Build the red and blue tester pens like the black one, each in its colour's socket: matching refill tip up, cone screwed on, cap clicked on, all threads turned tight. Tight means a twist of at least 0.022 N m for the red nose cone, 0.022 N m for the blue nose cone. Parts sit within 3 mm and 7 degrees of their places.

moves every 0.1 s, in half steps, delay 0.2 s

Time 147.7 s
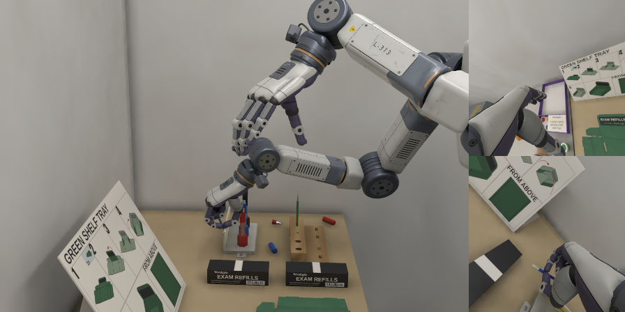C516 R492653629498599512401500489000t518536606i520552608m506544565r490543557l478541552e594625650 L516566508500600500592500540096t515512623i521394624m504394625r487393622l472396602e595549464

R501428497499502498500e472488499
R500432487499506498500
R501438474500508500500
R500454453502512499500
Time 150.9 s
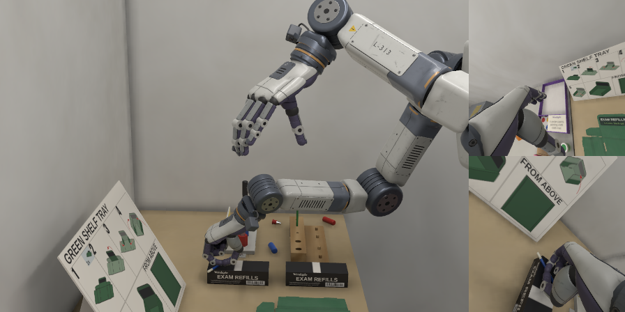C516 R493669606502599512401500514000t517538606i519551606m506544568r490541560l479540555e591630632 L516566508500600500592500540096t515512623i521394624m504394625r487393622l472396602e595549464

Rt500496500i498510502m500500502r500500502l501500502
Ri499507501m500501502r500500501
hold
hold
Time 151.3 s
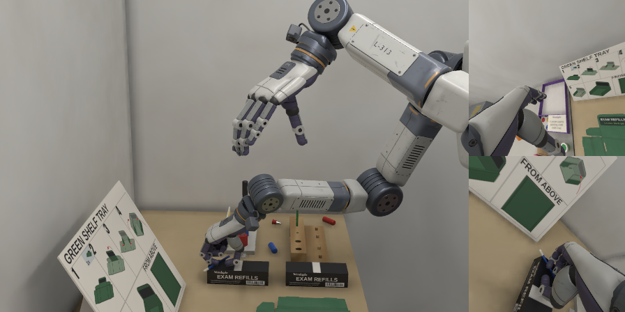C516 R493669606502599512401500514006t517531607i518562607m506543573r490540566l479539559e591630632 L516566508500600500592500540096t515512623i521394624m504394625r487393622l472396602e595549464

Rm500500501
Ri499501501
Ri500500501
hold
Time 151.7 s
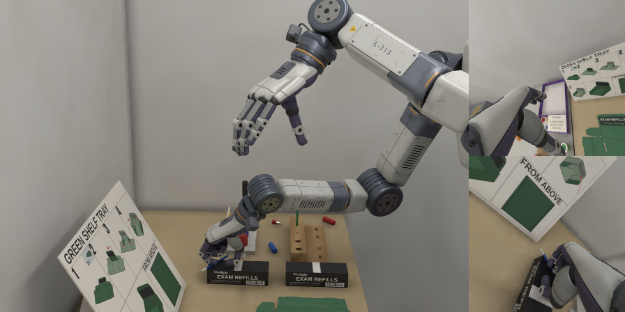C516 R493669606502599512401500514009t517531606i518565607m506543574r490540566l479539559e591630632 L516566508500600500592500540096t515512623i521394624m504394625r487393622l472396602e595549464

Ri500499501
hold
hold
R500498500
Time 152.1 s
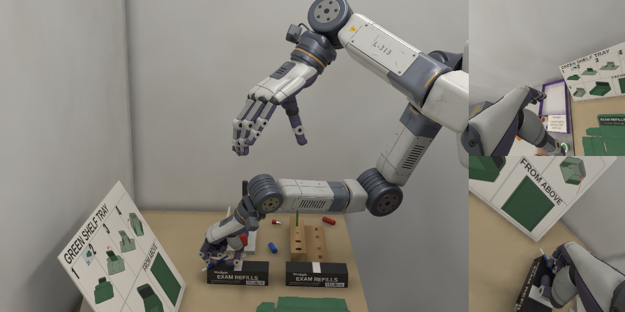C516 R493669606502599512401500514008t517531606i518564608m506543574r490540566l479539559e591630632 L516566508500600500592500540096t515512623i521394624m504394625r487393622l472396602e595549464

R501490502498500501500i499499501
R501482510492500501500i500499501
R501478521484498502500i500499500
R505486537471494502500i500500499
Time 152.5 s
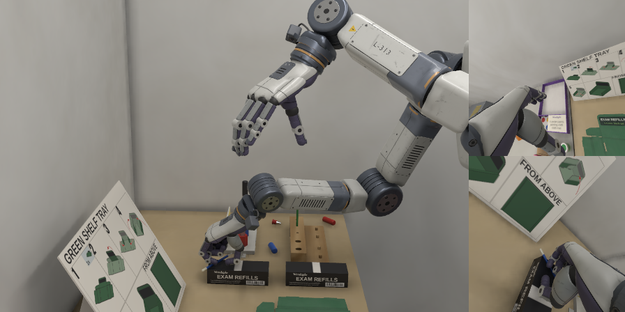C516 R493668606501599511401500514008t517531606i517564609m506543574r490540566l479539559e591630632 L516566508500600500592500540096t515512623i521394624m504394625r487393622l472396602e595549464

R506494547461492503500
R508502552457492505500
R506502547462494505500
R505502537472496504500
